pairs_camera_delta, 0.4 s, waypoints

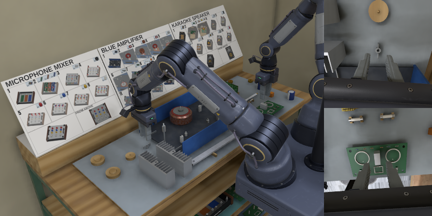R 463 -59 1582, 6 85 52, 74 -39 55, 31. L -66 109 1408, 6 86 51, -60 -38 70, 30. Base. Camera 1730, -6 -85 -51

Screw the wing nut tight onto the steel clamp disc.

R: position x=+0 y=+0 z=+0 | L: position x=+4 y=+43 z=+27 rotation rx=-0.4 ry=-3.8 rz=-2.4 | base forward=+0 left=+0 turn_left=+0.0
